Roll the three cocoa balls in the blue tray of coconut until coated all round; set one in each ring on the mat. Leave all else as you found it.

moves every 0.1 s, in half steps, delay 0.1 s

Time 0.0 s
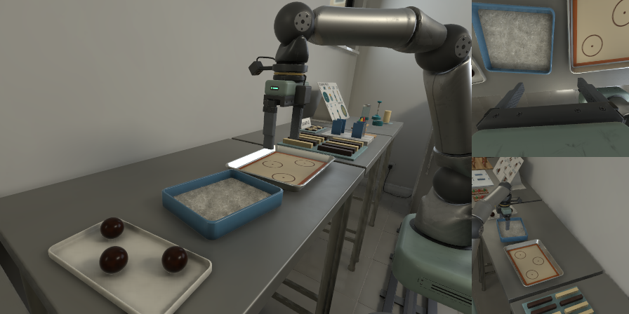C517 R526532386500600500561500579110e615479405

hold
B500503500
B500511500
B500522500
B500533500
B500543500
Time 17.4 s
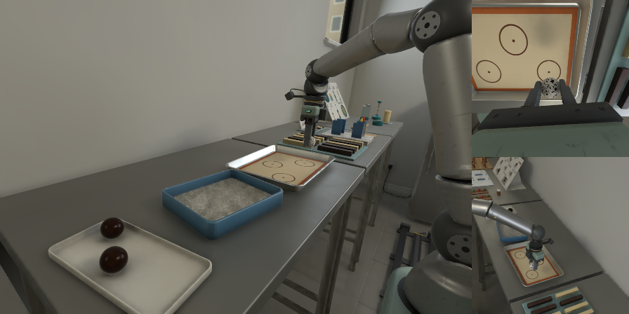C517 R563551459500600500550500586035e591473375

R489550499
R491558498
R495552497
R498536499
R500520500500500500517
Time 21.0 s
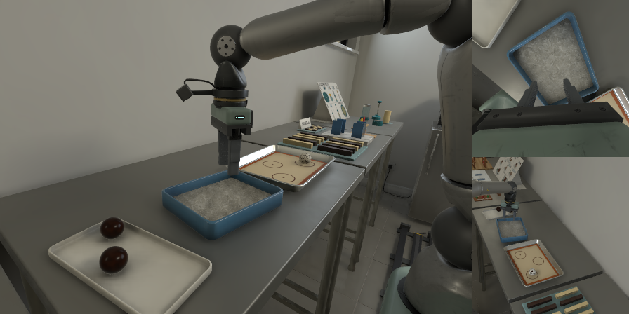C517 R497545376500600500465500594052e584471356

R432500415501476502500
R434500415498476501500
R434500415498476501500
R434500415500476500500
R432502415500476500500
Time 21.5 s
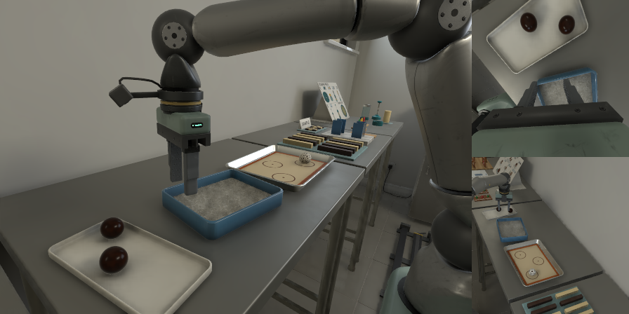C517 R477545349500600500442500581052e568477354

R432506415500476500500
R437510418501476502500e434544467
R447514432499478502500e445540468
R461520449498484501500e456534477
R475522472500490500500e474520489
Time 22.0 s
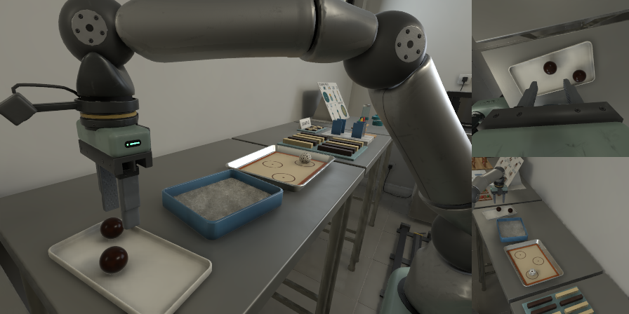C517 R461547329500600500426500568052e550488346

R490520486500494500500e489508497
R497510497e498502501
Re502500499
R500500500
hold
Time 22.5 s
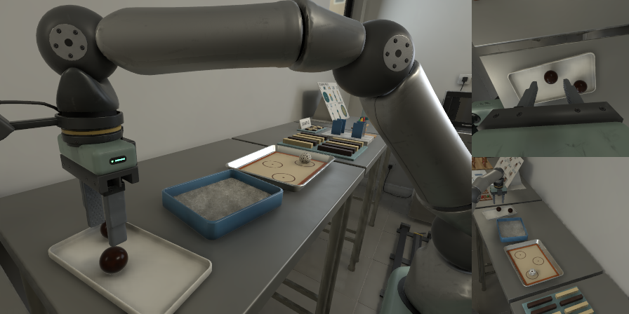C517 R457551325500600500423500564052e546491345

R500504500
R501524502
R501548504501500502497
R502556506
R501552504500500500497
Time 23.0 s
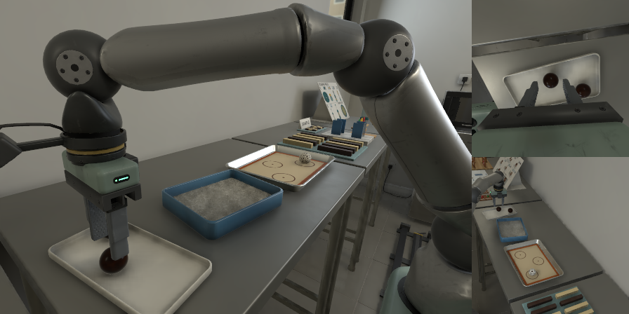C517 R458558326500600500423500564049e546491345

R499538502
R500522500500500500497
R501508502
R500502500500500500497
R500500500
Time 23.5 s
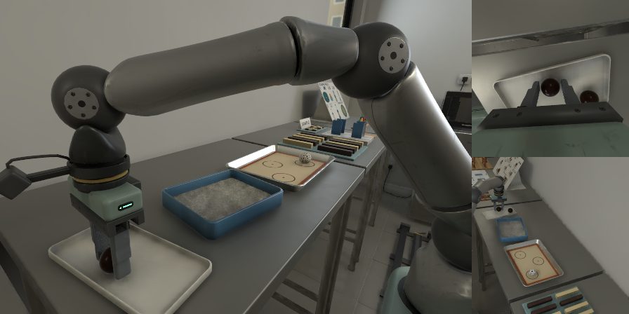C517 R458565326500600500423500564041e545492345

R500500500500500500497
hold
R500500500500500500497
hold
hold
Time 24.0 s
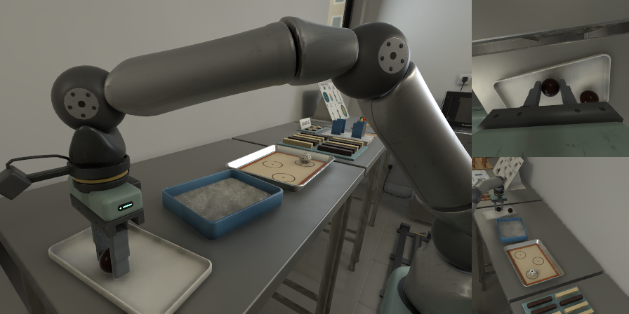C517 R458565326500600500423500564036e545492345

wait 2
R500476500
R501448502500500500497
R505424509500500500509
R510418522
R524434549500500500497
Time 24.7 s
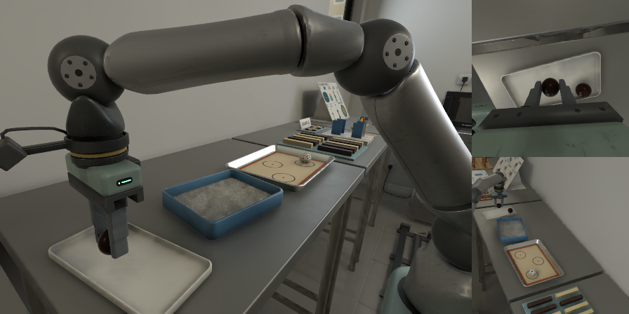C517 R458555327500600500423500564035e547490346

R535460573500500500509
R542482588
R540496590500500500497
R543500592
R543500592
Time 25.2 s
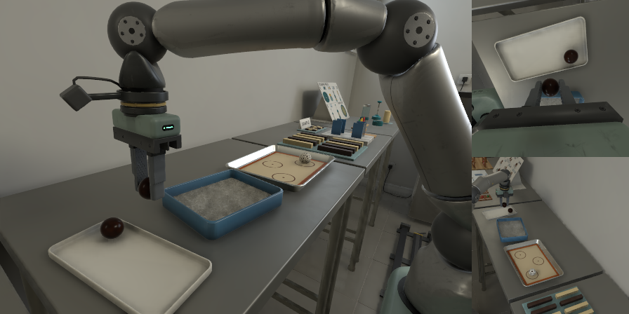C517 R467545347499600500423500564034e558482353

R543502592499500498496
R540508589499500498509
R533512574500500500497
R526516555500500500496
R516518535502500499509
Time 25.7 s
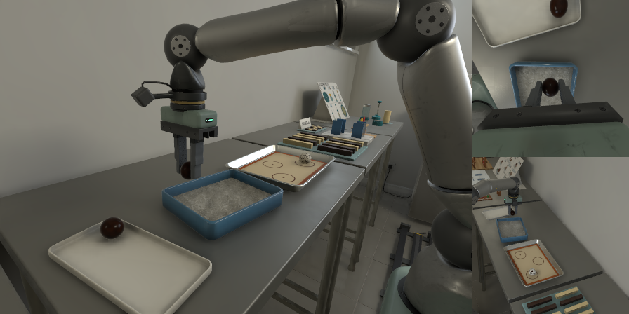C517 R478547371500600499423500564033e568477360

R507516517
R503508503500500500497
R501502502500500500509
R500500500
hold
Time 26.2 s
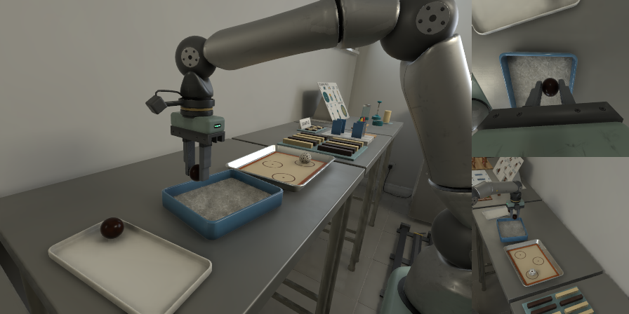C517 R481550376500600500423500564033e569477361

hold
hold
R500520500
R498542501
R498548501
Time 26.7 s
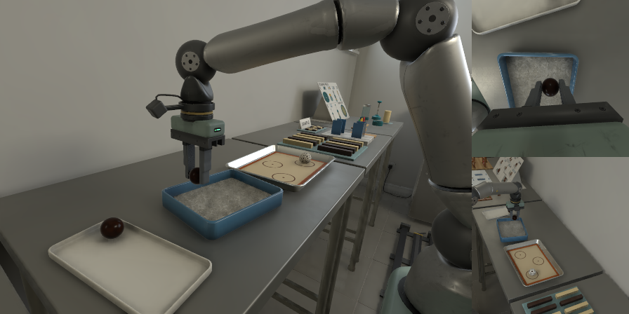C517 R481552376500600500423500564033e569477361

R500544500500498500500
R500532500
R500520500500500500511
hold
hold
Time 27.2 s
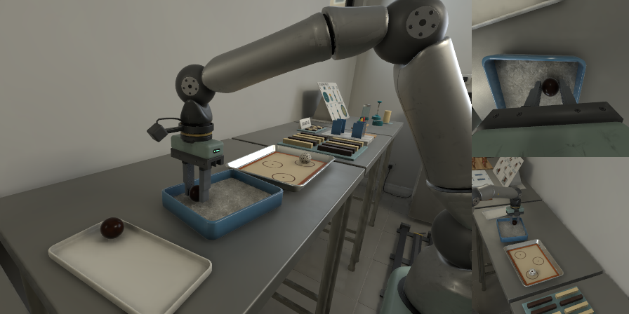C517 R481562376500600500422500563044e566478362

hold
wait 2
R521502479
R543504461
R551500454
R547500462500508500500
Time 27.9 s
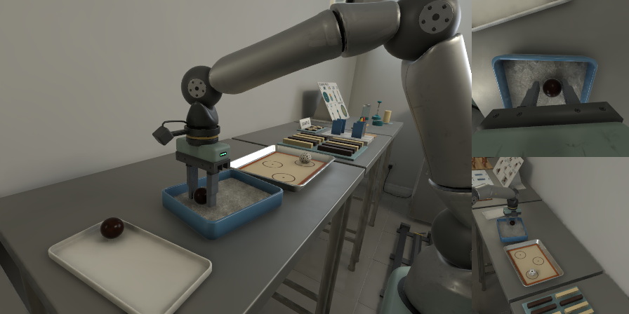C517 R485562371500600500422500563044e571476360

R528500475500540500500
R508500492499576498500
R500500500498590499500
R500500500500592500500
R500500500500594500500
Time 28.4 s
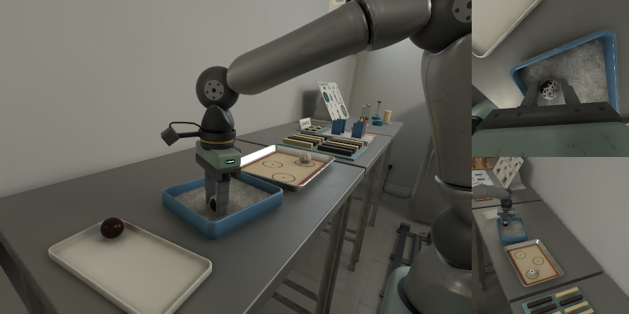C517 R492562366500600500461500592044e576473356

R499500504500588500500
R508500527500552500500
R512500549500516500500
R515500567
R515500575500500500500
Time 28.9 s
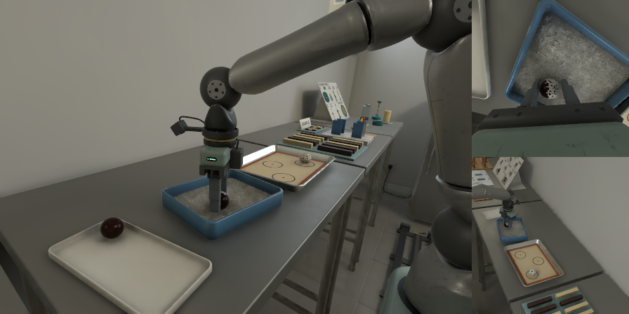C517 R493563371500600500519500598044e577473356

R516500579
R516500579
R515502577
R514502571500494500500
R509500545500468500500
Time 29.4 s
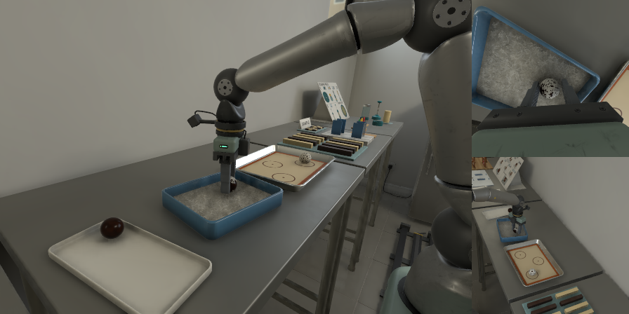C517 R498563393500600500519500598044e577474361

R504500515500440500500
R500500500502426499500
R499500498502424499500
R500500500500424500500
R503500497500430500500
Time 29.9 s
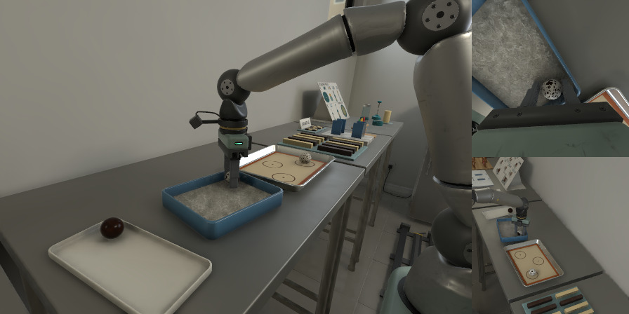C517 R499563398500600500466500594044e577474364

R520500476500456500500
R539498454
R547498445
R542500451500508500500
R526500468500546500500
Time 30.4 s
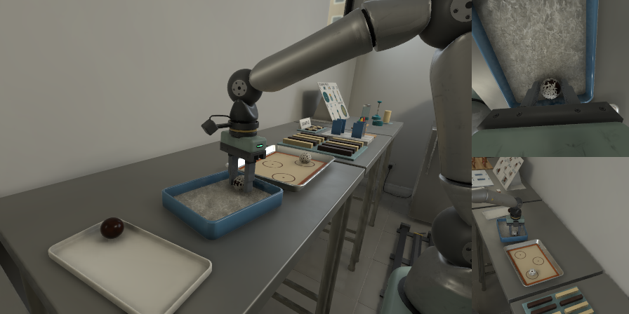C517 R506563390500600500437500577044e585471360

R509500489500586500500
R500502500500602500500
R498500501500604500500
R500500500498606501500
R499500498498598501500
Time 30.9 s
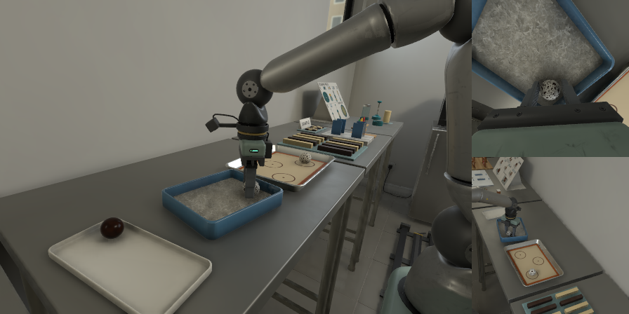C517 R509563386500600500506500600044e588470357

R492500479499560498500
R480500460499520498500
R469500440500504500500
R459500428
R455500423
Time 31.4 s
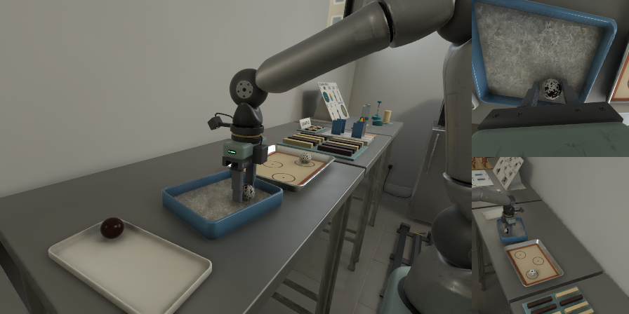C517 R505563378500600500552500586044e586470356

R456500425
R464500439
R473500456
R487500477
R496500493
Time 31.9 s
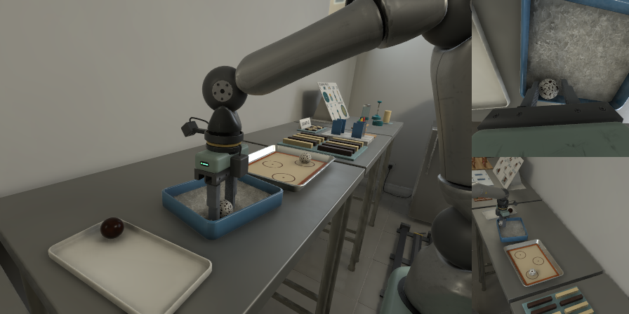C517 R495563360500600500551500586044e579472354

hold
R500500500500500500497
R500500500500500500496
hold
hold
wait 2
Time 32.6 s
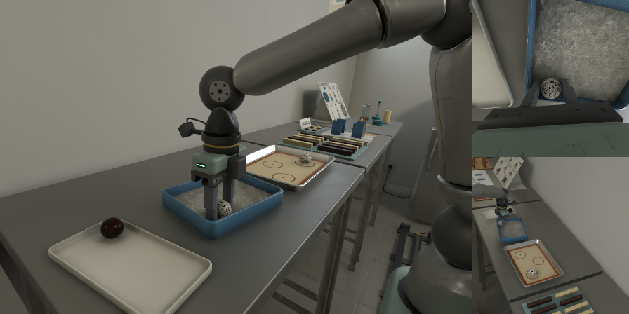C517 R494563359500600500551500586044e579472354

R500500500500500500497
hold
R500500500500500500497
hold
hold
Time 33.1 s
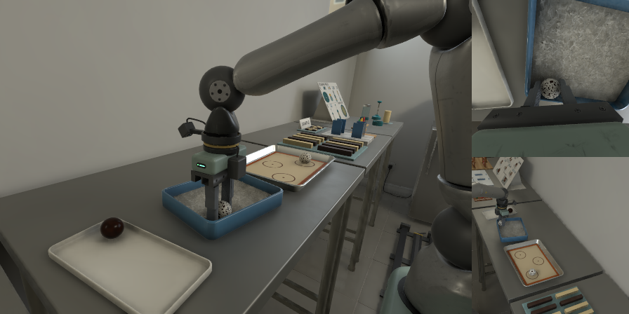C517 R494563359500600500551500586037e579472354

hold
R501476502
R501450504
R507430517
R514426535
R526446561
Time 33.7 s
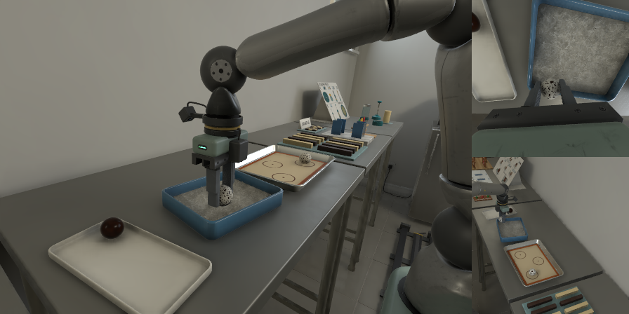C517 R495553361500600500551500586035e582471354

R533472580
R536488590
R538498591
R539502593
R539500593
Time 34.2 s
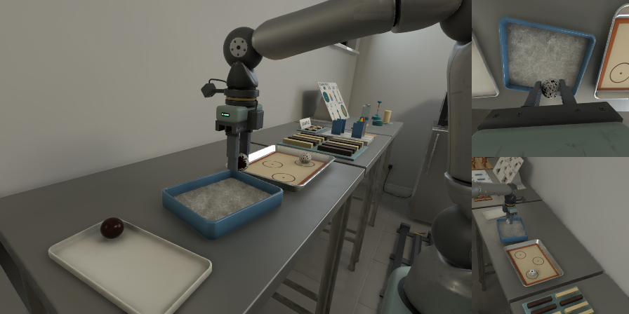C517 R503545382500600500551500586035e588470356

R538500591
R538500591
R538500591
R538500591
R537500594
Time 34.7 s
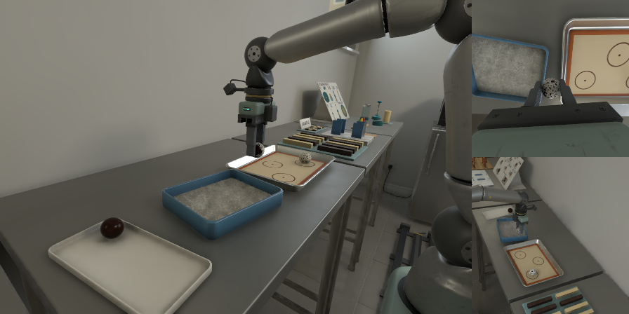C517 R514545408500600499551500586035e589470360

R537500594
R539500593
R538502591
R538504591
R535510588
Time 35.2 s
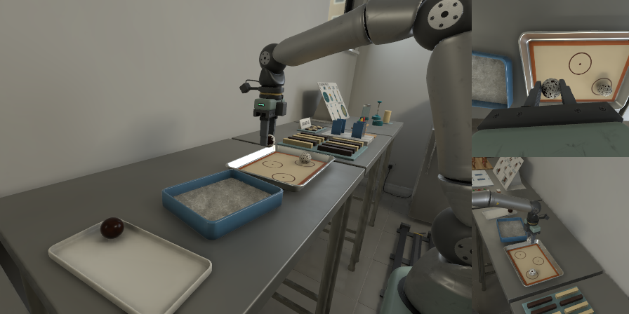C517 R525545434500600500551500586035e586472369

R529516573e480516531
R522520554
R513520530
R508518514
hold
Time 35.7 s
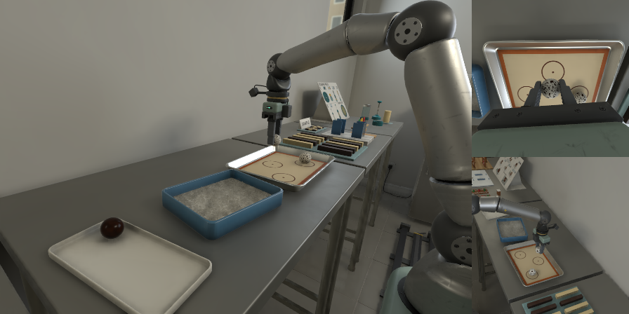C517 R532549451500600500551500586035e581476377

R501502502
hold
hold
R499526502
R497552505
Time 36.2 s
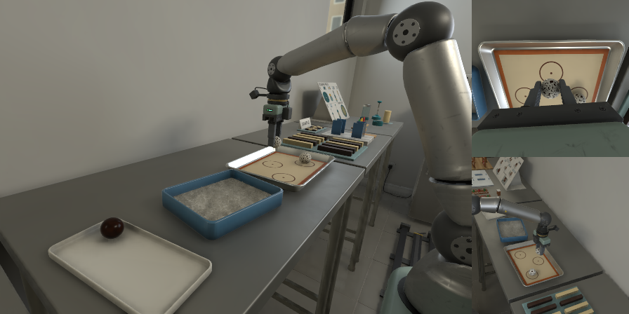C517 R533551452500600500551500586035e581476378

R497560505
R499552502
R500538500
R500522500501500502517
R499510498
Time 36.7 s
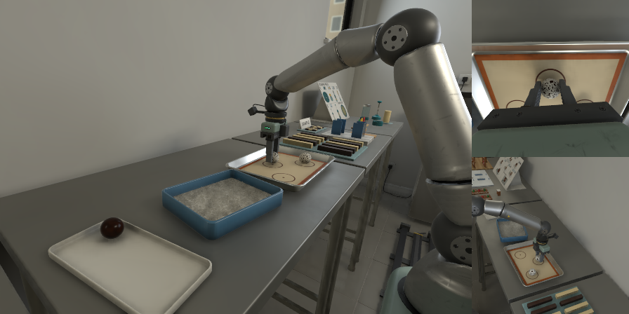C517 R532565453500600500551500586035e578478381

hold
hold
R500498500
hold
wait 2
R500476500501500498500
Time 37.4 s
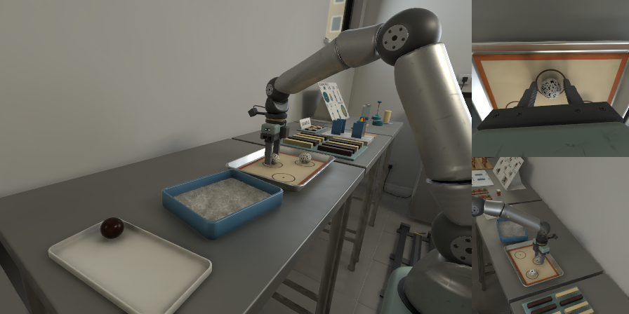C517 R532565453499600500551500586052e579478381

R499448498501498498500
R493424491500486500500
R484416482500476500500
R467434455500472500500
R448462434499472498500
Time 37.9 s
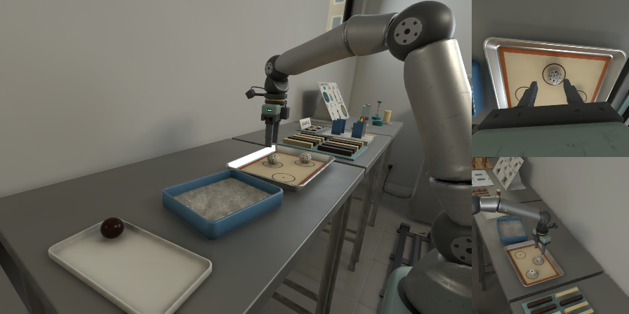C517 R530550451500600501543499590052e581476377

R438484422499472498500
R438496420498472501500
R437502418498472501500
R435502419500472500500
R437500418500470500500
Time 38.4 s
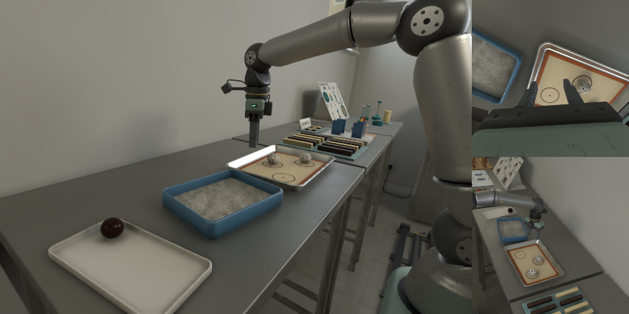C517 R512545428501600500514500599052e581474370

R438500420500470500500
R435502419500472500500
R435502419498472501500
R437500418498472501500
R437500418500472500500
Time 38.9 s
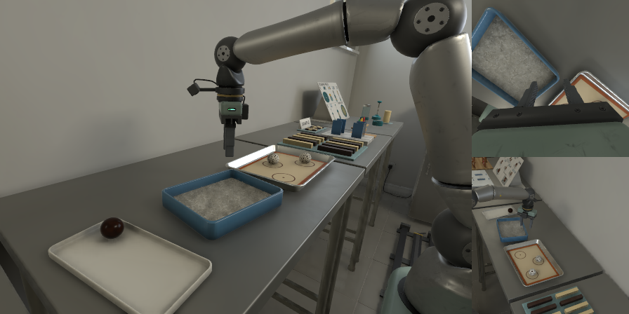C517 R495545405500600500486500599052e576475366

R437500418500472500500
R438502420500472500500
R436502420500472500500
R438500420498472501500
R438500420498472501500
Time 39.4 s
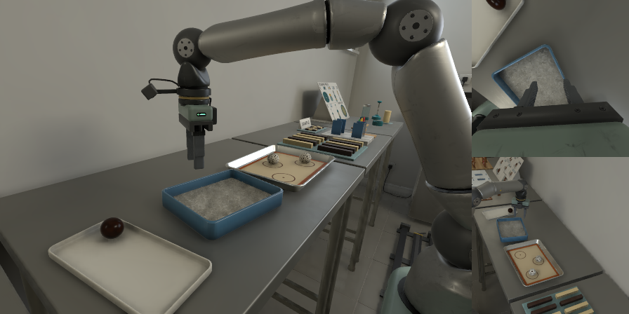C517 R477545382501600501459500591052e566479363

R437502418500470500500
R437502418500472500500
R435502419501472502500
R435506419501472502500
R440510421498472501500
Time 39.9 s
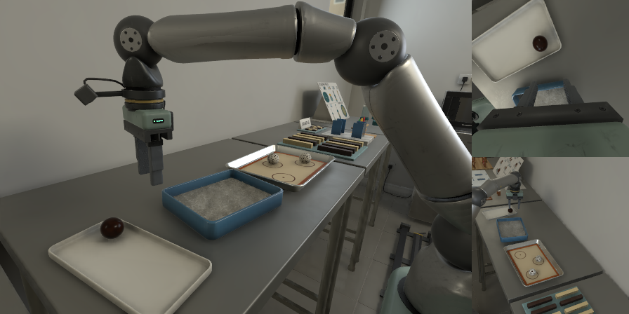C517 R459546359500600501436500577052e551487359

R450516435498476501500
R462522453500482500500
R478522473500488500500
R490518488500492500500
R499508496
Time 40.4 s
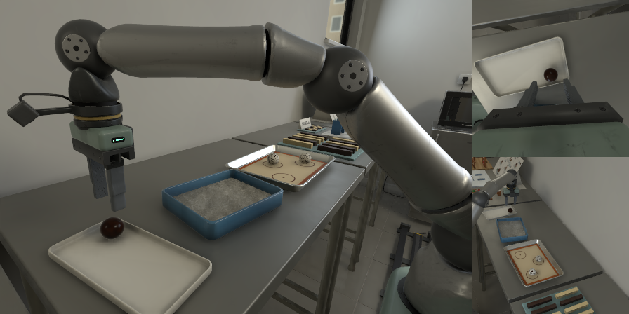C517 R449551346501600500423500564052e538498353

hold
hold
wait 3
R501500502
hold
hold
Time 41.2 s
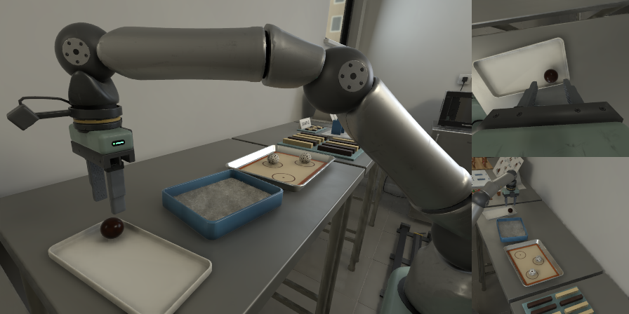C517 R449552345501600500422500563052e538498353

hold
R498524501499500502500
R498548501499500502497
R499554502
R499548502500500500497
R501536502
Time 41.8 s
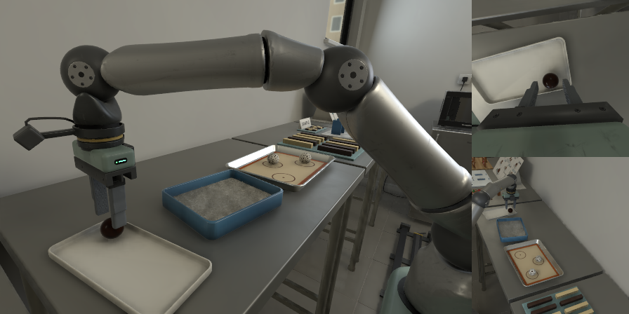C517 R448560346500600500422500563049e539498354

R500522500500500500497
hold
R500502500500500500497
hold
R500500500500500500497
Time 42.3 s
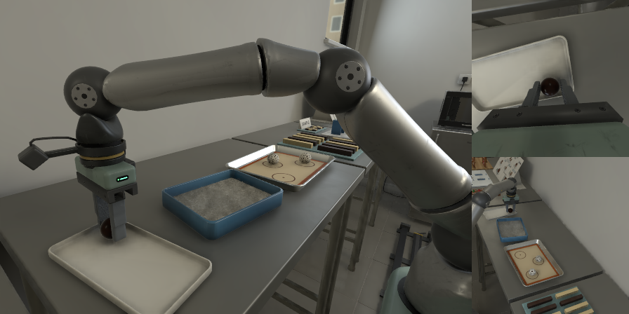C517 R448565346500600500422500563040e538499354

hold
R500500500500500500497
hold
hold
hold
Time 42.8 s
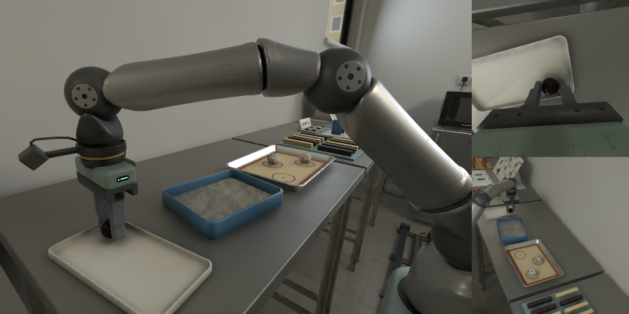C517 R448565346500600500422500563036e538499354

R500476500
R502448499
R508426506
R518416518
R540432539
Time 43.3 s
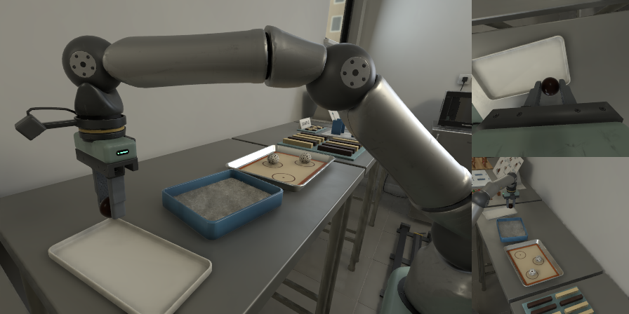C517 R450553347500600500422500563035e539497354

R562460557
R573482567
R575496568
R576504570
R573506567
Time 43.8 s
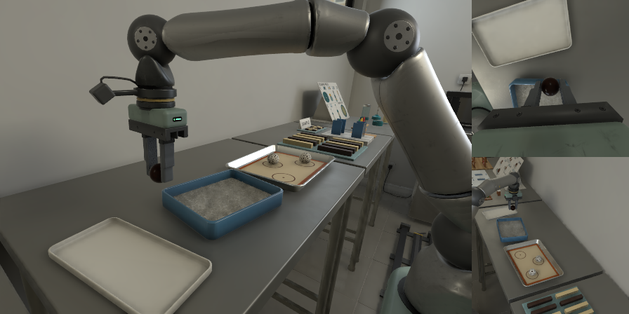C517 R465545362499600500422500563035e556484360

R561510555
R545516543
R526518526
R513516511
hold
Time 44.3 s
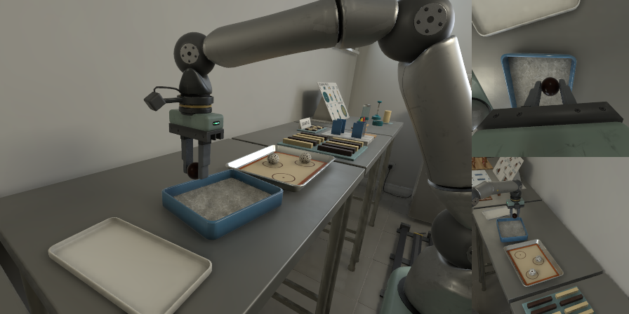C517 R480549375499600500422500563035e569477363

R501502502
hold
R500500500
R500504500
R500522500
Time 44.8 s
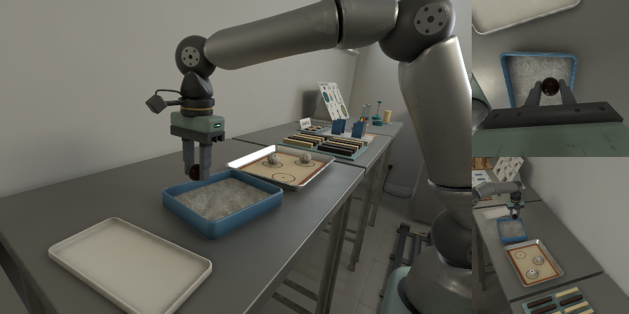C517 R481550376500600500422500563035e569477363

R500540500501502498500
R500548500
R499546498500500500500
R502532499
R500518500500500500509
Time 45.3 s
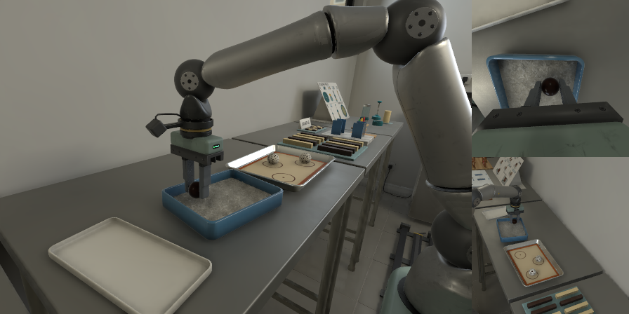C517 R481561376501600500423500564035e567478363

R500508500
hold
hold
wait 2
R520502482
R542502463499500502500
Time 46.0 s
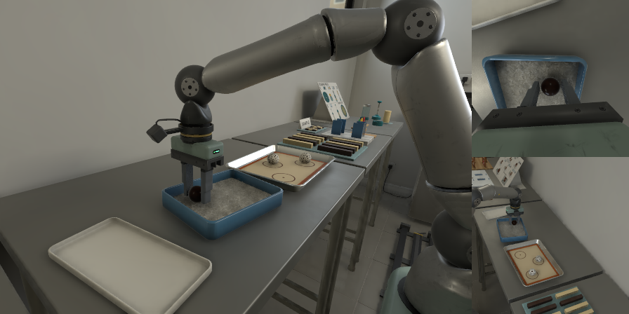C517 R481562376501600500423500564044e567478364

R552498456
R547500462500506500500
R528500475500540500500
R508500492500574500500
R499500498499590498500
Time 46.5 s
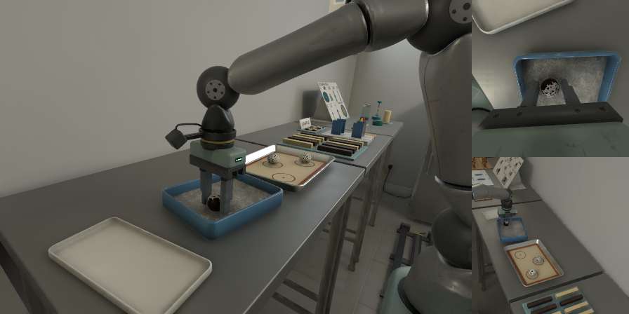C517 R492562366499600500432499573044e577473358

R500500500499594498500
R500500500500594500500
R501500504500586500500
R507500525500552500500
R512500551500518500500
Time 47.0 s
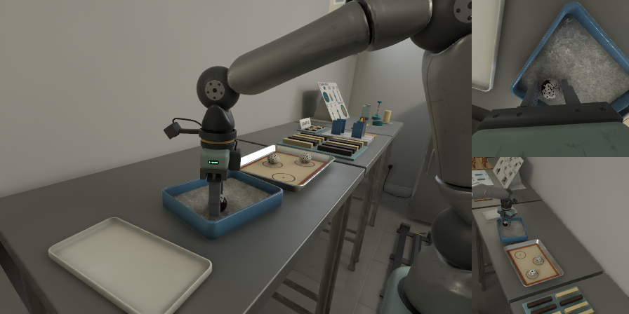C517 R492563366500600500512500599044e577473356

R515500568
R515500575
R515500577
R515500577
R516500579
